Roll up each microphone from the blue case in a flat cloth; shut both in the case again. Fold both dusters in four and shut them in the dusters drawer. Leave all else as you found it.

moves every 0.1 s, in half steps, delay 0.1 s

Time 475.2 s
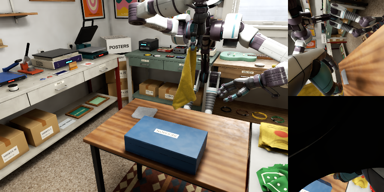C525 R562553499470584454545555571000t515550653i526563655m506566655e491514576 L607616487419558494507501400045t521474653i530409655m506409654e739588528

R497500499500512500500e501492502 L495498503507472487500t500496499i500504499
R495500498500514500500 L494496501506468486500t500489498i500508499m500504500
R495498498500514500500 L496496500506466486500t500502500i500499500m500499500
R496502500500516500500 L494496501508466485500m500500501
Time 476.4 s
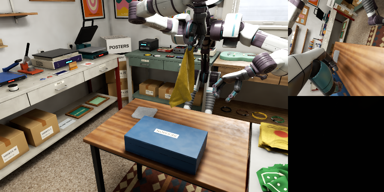C525 R559553499459584464563555555000t515550654i526563655m506565655e491513577 L604615485455582464567504426040t522472653i530412655m506412654e745577530

R495500498500514500500 L491496496516472487500
R495502498500514500500 L491498496519472488500
R496500497500514500500 L490498494520472487500
R495500498500514500500 L490498494521474489500
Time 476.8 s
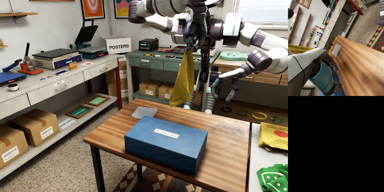C525 R558553499455584469569555548000t515550654i526563654m506565655e491512577 L603615485470589466581504441040t522472653i530412655m506412654e742577527

R497500499500514500500 L492498493524474490500
R496500500500516500500 L492498493525476492500
R497498499500516500500 L492498493528476492500e479500481
R495500498500514500500e500492504 L492500493528476492500
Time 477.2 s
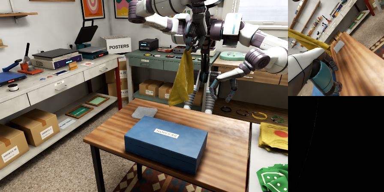C525 R557553499452584474573555541000t515550654i526563654m506565655e491511577 L602615484482596477590507458040t522472653i530412655m506412654e737578523

R495500498500514500500 L492500493528476492500
R495498498500514500500 L492498493528476492500
R496498497499514498500 L491496491528476492500
R495500498500516500500 L492500493528476492500e481498490
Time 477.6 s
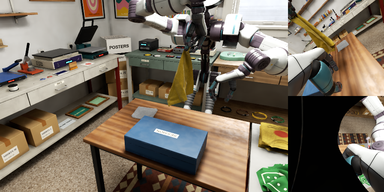C525 R556553499449584479577555533000t515550654i526563654m506565655e491510578 L601615483490599494596509475040t522472653i530412655m506412654e733579520

R495502498500516500500 L492502493528476492500
R495498498500514500500 L493500490528476492500
R496504500500514500500 L494504492529476494500
R495500498500514500500 L494502492527476495500
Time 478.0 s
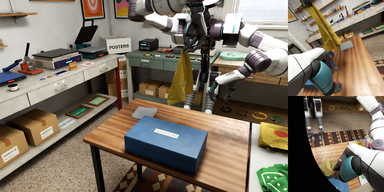C525 R555553499448584484580555525000t515550654i526563654m506565655e491509578 L599615483494599512600507493040t522472653i530412655m506412654e729579517

R496498497500514500500 L494500492526476498500
R496498497500514500500 L493502495526476498500
R495500498498516501500 L493502495528474501500
R495500498500516500500 L494502497527474504500
